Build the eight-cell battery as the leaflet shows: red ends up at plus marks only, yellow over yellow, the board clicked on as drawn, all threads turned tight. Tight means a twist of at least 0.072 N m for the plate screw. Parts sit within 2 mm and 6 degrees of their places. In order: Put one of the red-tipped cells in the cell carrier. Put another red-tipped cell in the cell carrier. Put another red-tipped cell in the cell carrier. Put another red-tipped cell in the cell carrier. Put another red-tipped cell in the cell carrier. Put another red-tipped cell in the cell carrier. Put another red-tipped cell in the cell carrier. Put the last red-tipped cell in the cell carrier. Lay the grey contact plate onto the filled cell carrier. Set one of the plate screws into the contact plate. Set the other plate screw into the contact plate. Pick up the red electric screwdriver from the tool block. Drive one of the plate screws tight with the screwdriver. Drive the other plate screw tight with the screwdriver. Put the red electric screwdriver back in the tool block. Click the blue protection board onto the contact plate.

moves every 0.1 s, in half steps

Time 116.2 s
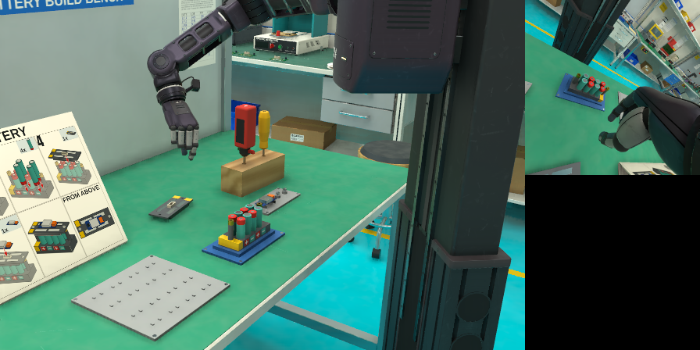C521 R462608564500600500553500415010t513523604i513556605m506536562r492534555l482533550e500528598

hold
B500499501
B500499502
B500498504
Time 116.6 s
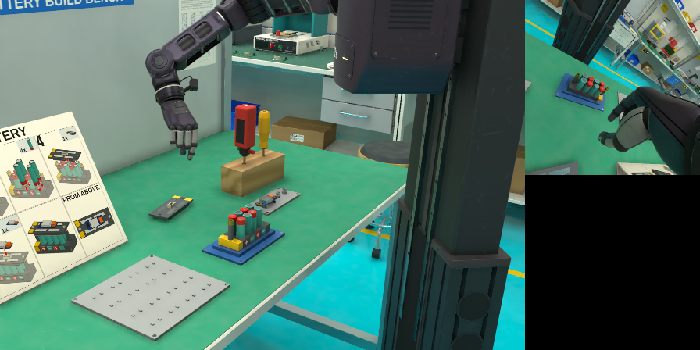C521 R462608563499600500554500416010t513523604i513556605m506536562r492534555l482533550e499528598

B500496505
B500495507
B500495508
B500494509
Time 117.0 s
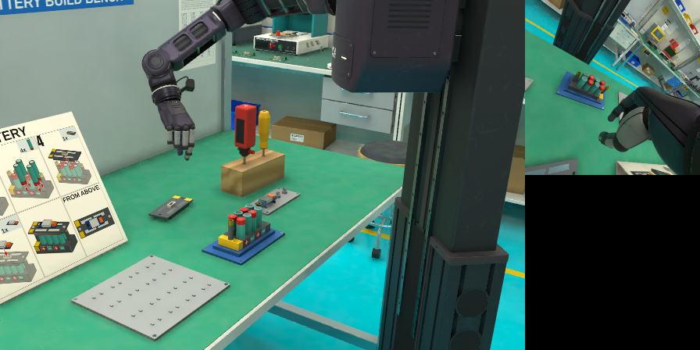C521 R460608564499600500556500417010t513523604i513556605m506536562r492534555l482533550e497528598

B500493510
B500492511
B500492512
B500491514
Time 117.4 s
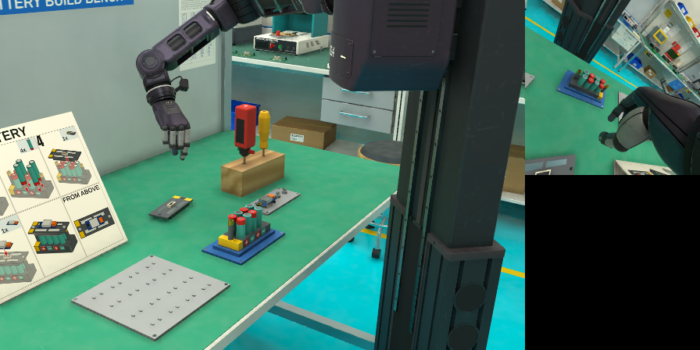C521 R457608563499600500559500419010t513523604i513556605m506536562r492534555l482533550e493528599

B500491515
B500490515
B500490515
B500489516
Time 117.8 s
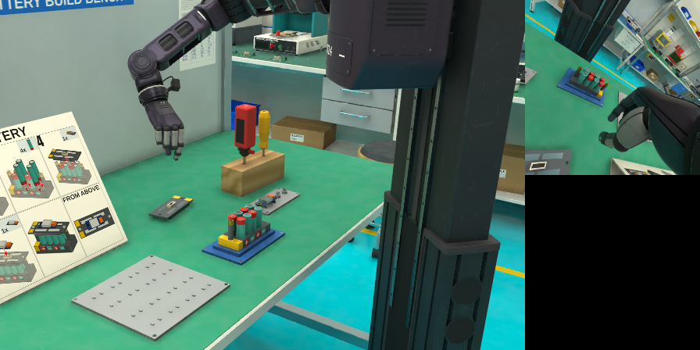C521 R454608562499600500562500422010t513523604i513556605m506536562r492534555l482533550e487528600

B500490516
B500490516
B500489516
B500489516
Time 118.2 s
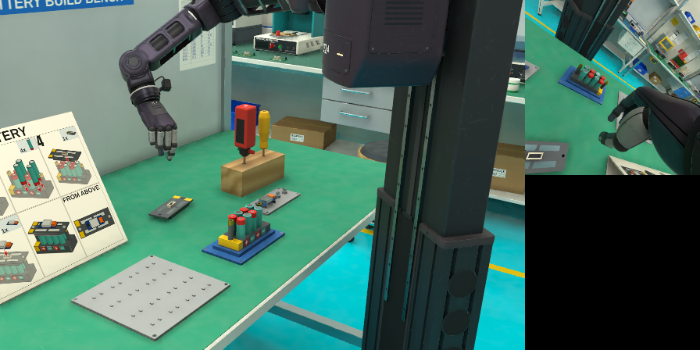C521 R450608561499600500566500425010t513523604i513556605m506536562r492534555l482533550e482528601

B500489516
B500490516
B500490515
B500490514
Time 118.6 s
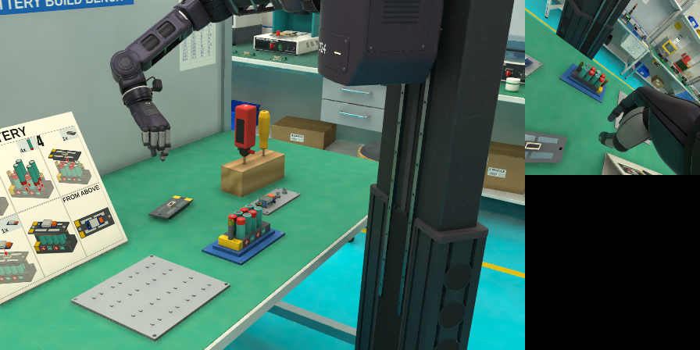C521 R447608561500600500569500428010t513523604i513556605m506536562r492534555l482533550e476528601

B500491514
B500492514
B500492513
B500492511
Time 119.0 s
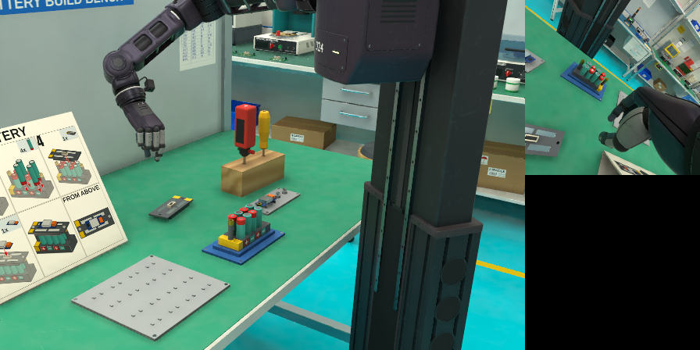C521 R443608559500600500572500431010t513523604i513556605m506536562r492534555l482533550e472528601

B500493510
B500494509
B500495508
B500495507
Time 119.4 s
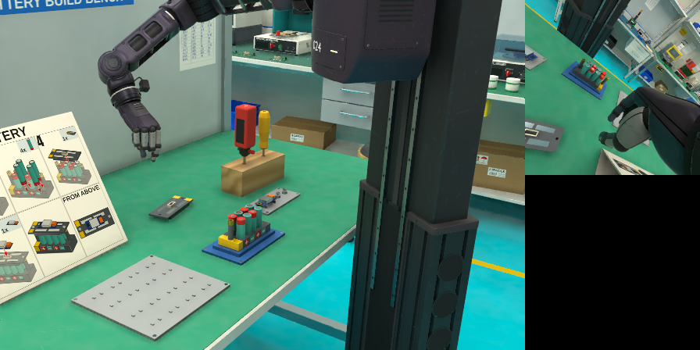C521 R441608559500600500574500433010t513523604i513556605m506536562r492534555l482533550e468528601

B500496506
B500497504
B500499502
hold
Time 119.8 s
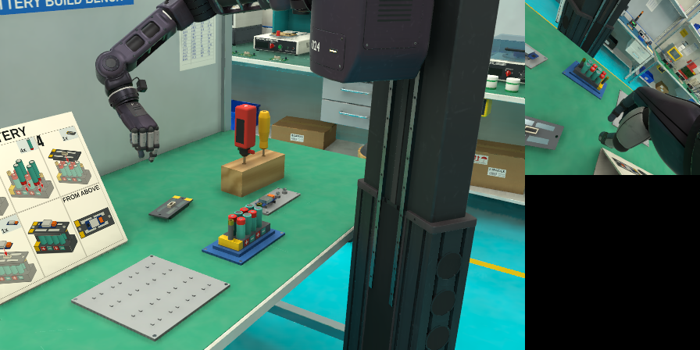C521 R440608558500600499575500434010t513523604i513556605m506536562r492534555l482533550e467528601

hold
hold
hold
hold
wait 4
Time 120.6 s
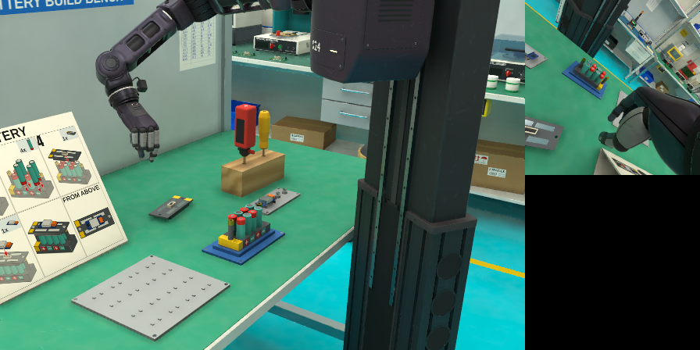C521 R440608558500600499575500434010t513523604i513556605m506536562r492534555l482533550e467528601

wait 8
R506498508500498500500t500490500i500510500
R509498518500494500500t500478500i500521500
R514508528500486500500t500478500i500521500
R515522530500476500500
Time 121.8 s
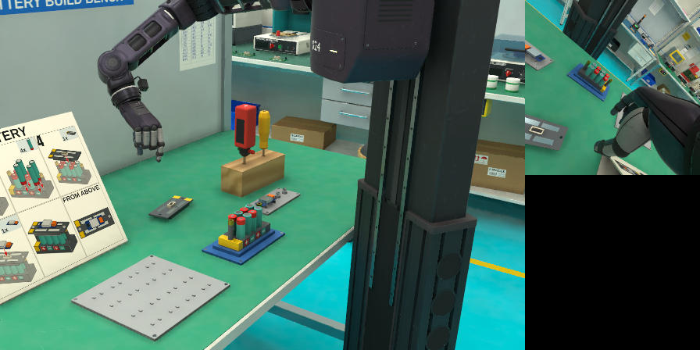C521 R442609562500600499578500437036t513506605i513574606m506536562r492534555l482533550e468528603

R516542533502466501500t500494500
R515560530502462501500
R513570530503464499500
R512570527500472500500
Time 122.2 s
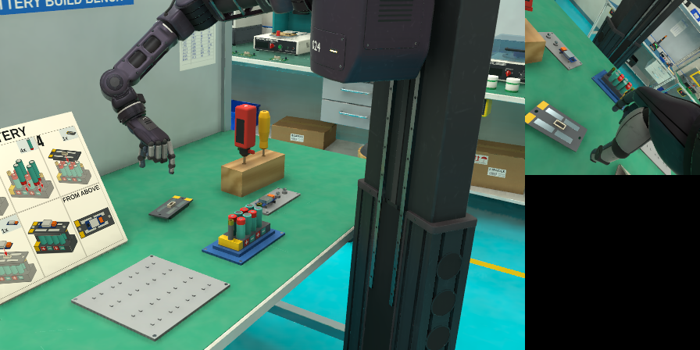C521 R444620569500600500591500458045t513500605i513578606m506536562r492534555l482533550e466533598

R515566530500482500500
R516560533502492501500
R514550532e502524488
R514540528
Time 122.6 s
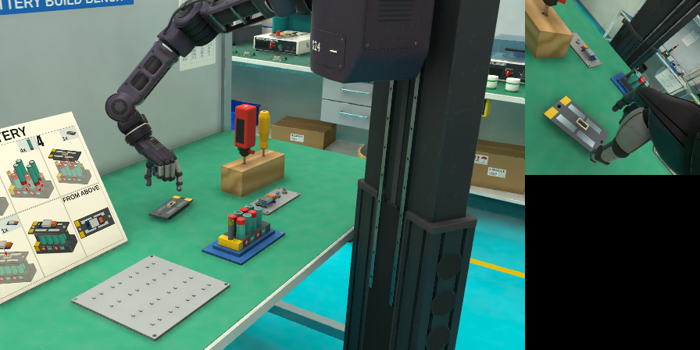C521 R447633575500600500594500466045t513500605i513578606m506536562r492534555l482533550e466541595

R510526520
R506518513
R504508506
hold
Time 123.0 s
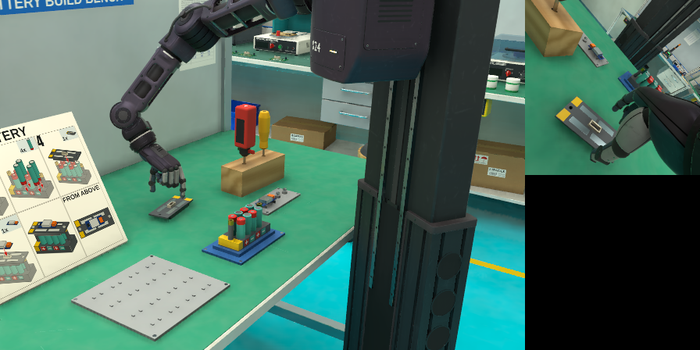C521 R448637579500600500594500466045t513500605i513578606m506536562r492534555l482533550e466543594

hold
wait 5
Ri500501500m499500501
Rt500498500i501503500m499501510r500499504l500500501
Rt500494500i503507500m498508527r499499520l501497511
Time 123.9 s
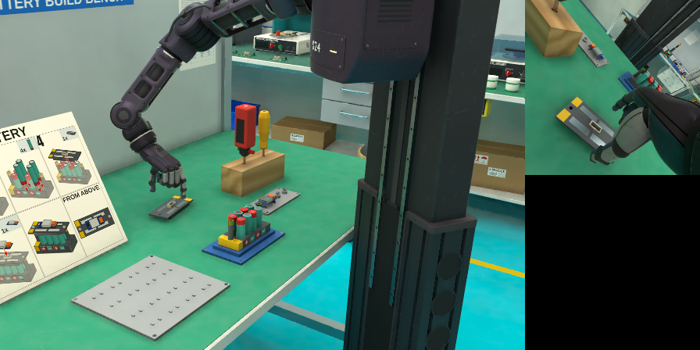C521 R449637579500600500594500466046t513499605i513580606m505536564r492534556l482533550e466543594

Rt500491499i504509499m498532540r497523543l499508532
Rt500492499i504507499m499550532r497546543l496535539
Rm500539517r498555525l492552525
Rm501523501r500532506l493546505
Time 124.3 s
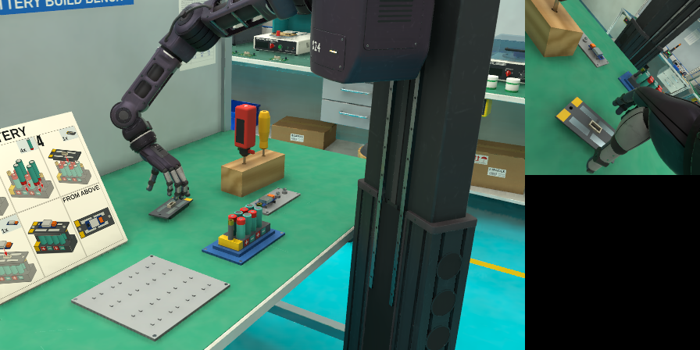C521 R449637579500600500594500466080t513490603i518589604m503582606r489580604l477571591e466543594

Rm500511499r501517498l499524495
Rm500507499l501510496
Rl501504498
Rr500502499
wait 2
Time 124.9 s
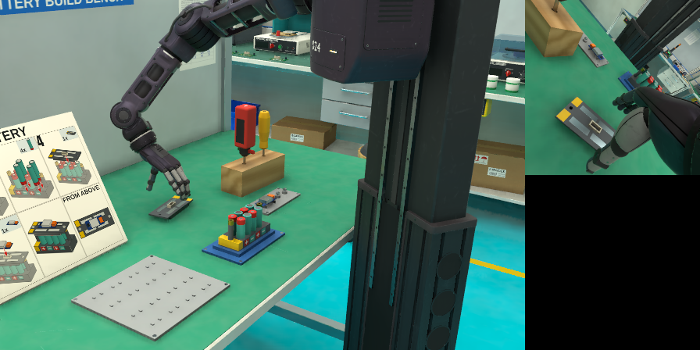C521 R449637579500600500594500466080t513490603i518589604m503590605r490590602l476588586e466543594

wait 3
R505504504
R510512508500502500500t500509501i500493501m500494500r500494500l500496502
R512524508500504500500i500492501m500489500r500489500l500492504
R510532508499504502500t500508501i500493501m500488500r500488500l500492504
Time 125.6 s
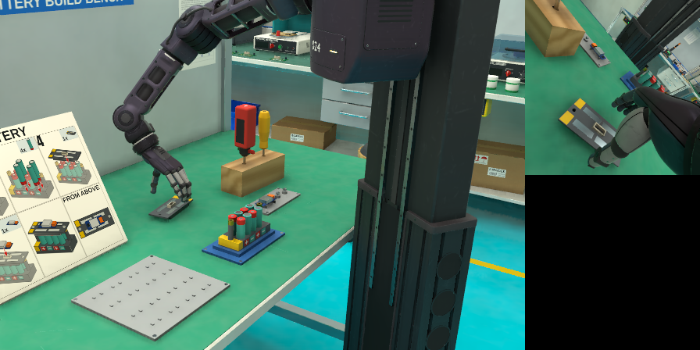C521 R450640580500600500594500465075t513496604i518583605m504584605r490584602l476584588e467545594

R507534504t500506500i500495500m500495500r500495500
R504532501500502500500t500503500i500499500m500501500r500497500
R503524499t500509500i500496500m500499500
R503516499t500503500i500499500
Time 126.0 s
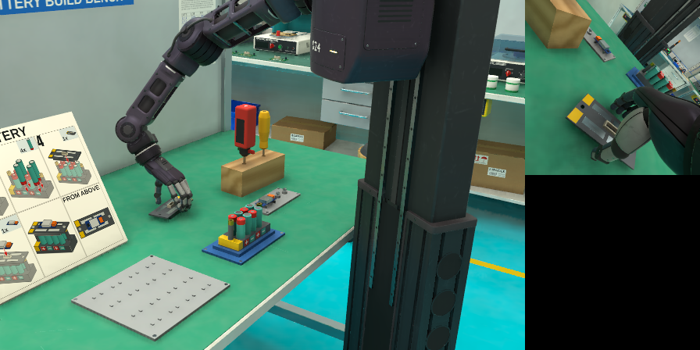C521 R451647581500600500593500463064t513502604i518579605m504580605r490578602l476579590e468551590

Rt500509500i500495500m500495500
Rt500497500i500499500m500498500
hold
Rt500504500i500495500m500495500r500495500l501496501
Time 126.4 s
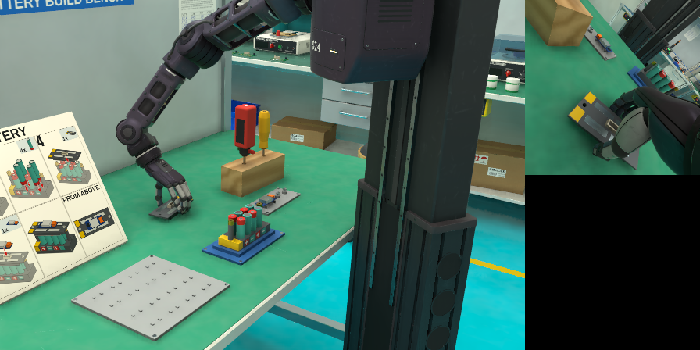C521 R451648581500600500593500463059t513505605i518576605m504576605r490577602l476579590e468552589

R501500498t500504500i500496500
Ri500496500m500495500r500495500l500495501
Rt500504500i500495500m500495500r500495500l500494500
Rm500495500r500495500l500494500
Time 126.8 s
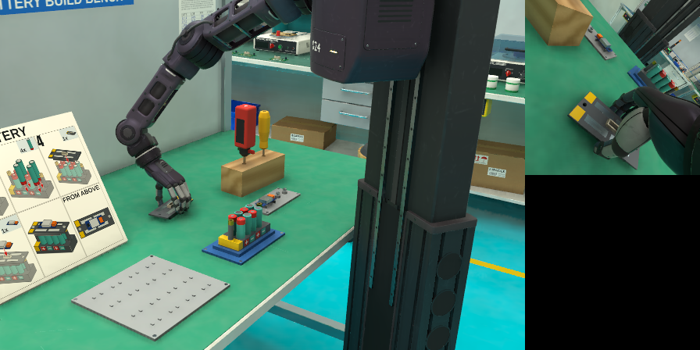C521 R451648581500600500593500463050t513508605i518571605m504571605r490571602l477572592e468552589

Rt499499500i500499500m500501500r500495500l500495500
Rt500507500i500499500m500499500
Rt500515499i500495500m500498500r500499500
Rt501520497i500491499m500495499r500498500
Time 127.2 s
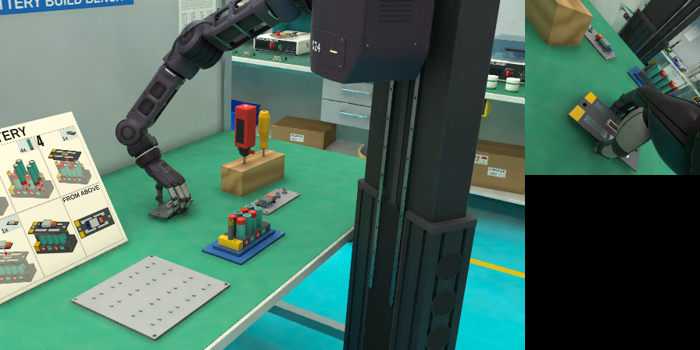C521 R451648581500600500593500463048t513509605i518570606m504570605r490569602l477567592e468552589

Rt500518497r500497500
Rt500518497i500489499m500493499l500498500
hold
Rr500496499
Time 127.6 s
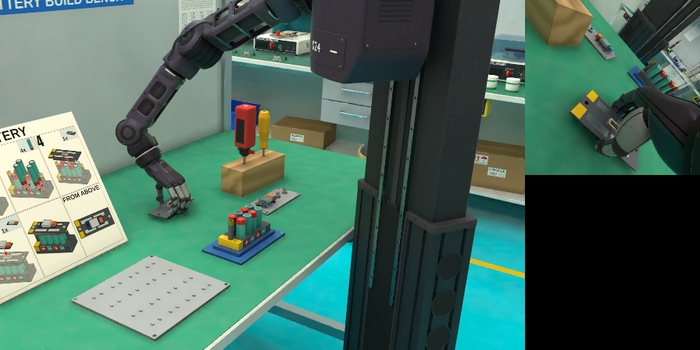C521 R451648581500600500593500463045t514511605i518569605m504569605r490569602l477566592e468552589

hold
hold
R503494499
R501490498
R501480498
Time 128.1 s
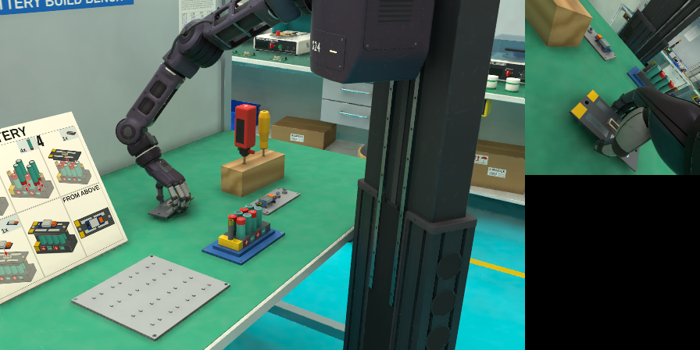C521 R451647581500600500593500463045t514511605i518569605m503569605r489569602l477566592e468551590

R503470499
R502460501
R502456501e498460525
R503462499t498517497i499490499
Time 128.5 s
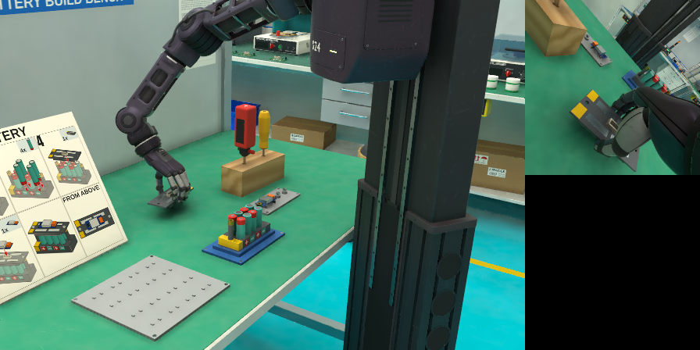C521 R451640581500600500593500463045t514511605i518569605m503569605r489569602l477566592e468545595

R503474499
R501486498
R501494498
hold
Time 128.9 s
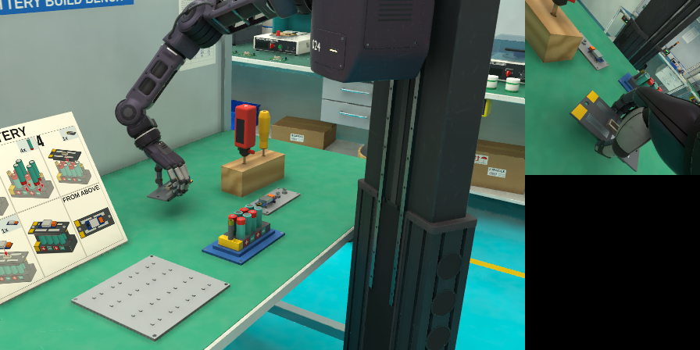C521 R451636581500600500593500463045t512510604i517568605m503568605r489569602l477566592e468542597

hold
R503494486500506500500
R505490472500514500500
R507482454500524500500
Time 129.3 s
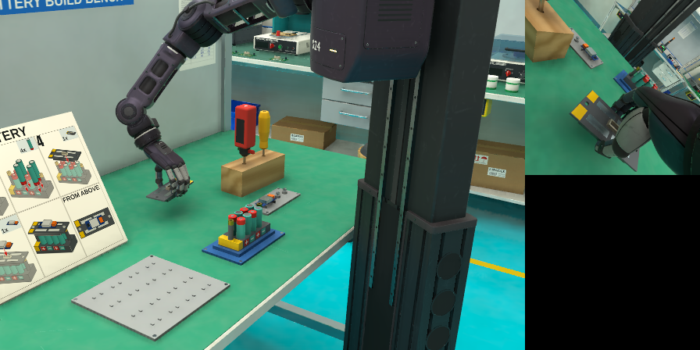C521 R451635577500600500590500457045t512510604i517568605m503568605r489569602l477566592e468541597

R510474434500532500500
R512468415500542500500
R514464403500550500500
R515462398498552499500e502474513
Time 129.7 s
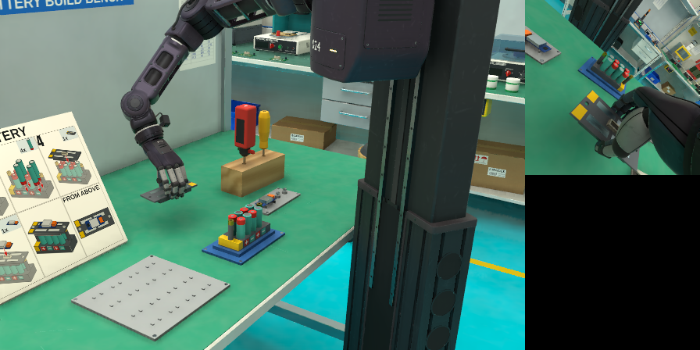C521 R453629560500600501573500432045t512510604i517568605m503568605r489569602l477566592e469537601

R514460395497554501500e497476508
R514460395498554499500t501518497r501496500e495480503
R515462398498554499500e489482494
R515464398500552500500e482480485
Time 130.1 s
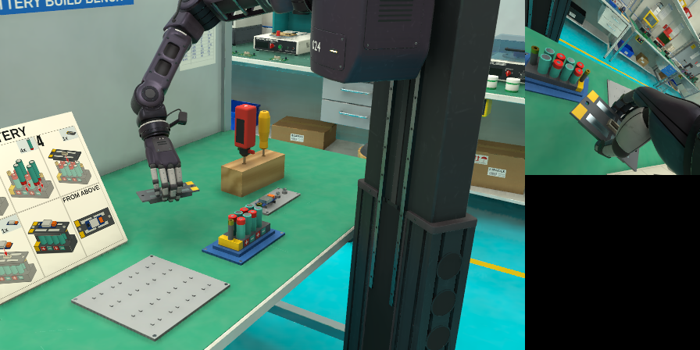C521 R456621539500600500542500409045t513510604i517568605m503568605r490569602l477566592e467533601

R513464399500552500500e473476474
R513466411500546500500e472478470
R513470424498538499500e479488474
R512476441498528499500e491506484
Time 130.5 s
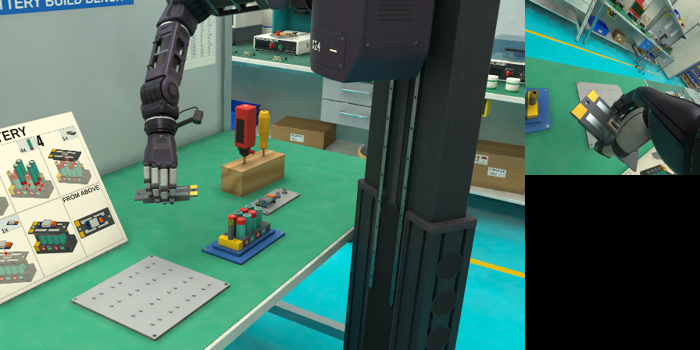C521 R458616523500600501516501401045t513510604i517568605m503568605r490569602l477566592e462528595

R508484458497520501500
R505492479500514500500
R503496491500506500500
hold
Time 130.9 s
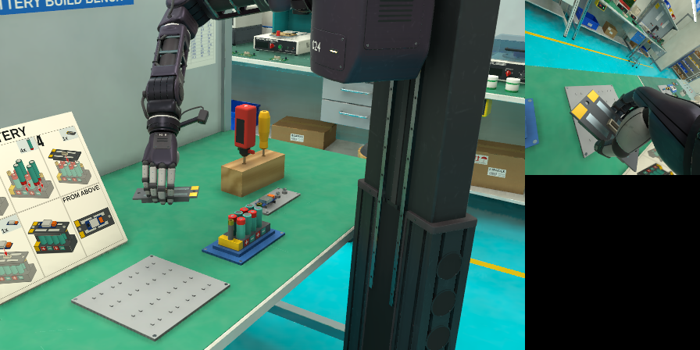C521 R459613518500600500506500400045t513510604i517568605m503568605r490569602l477566592e462531594

hold
hold
B500501499
B500503494
B499508485
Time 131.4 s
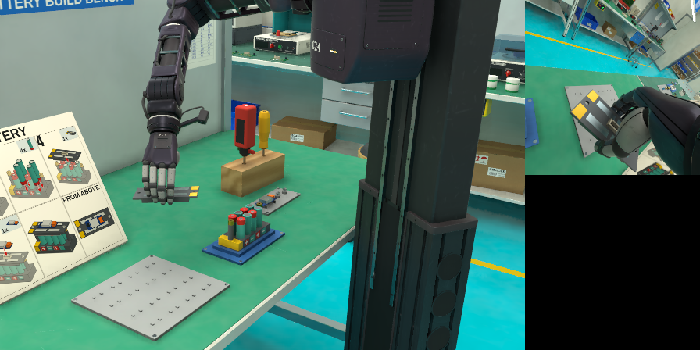C521 R459613518500600500505500400045t513510604i517568605m503568605r490569602l477566592e463531594

B499513474
B499518465
B498523456
B498527448
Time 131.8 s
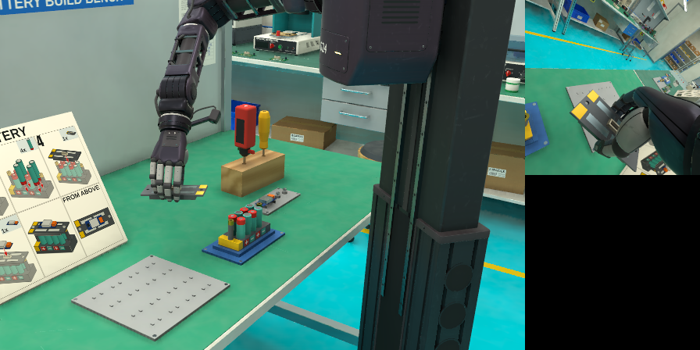C521 R462613521500600500495500400045t513510604i517568605m503568605r490569602l477566592e474531596

B498531441
B498534434
B498537429
B499539425
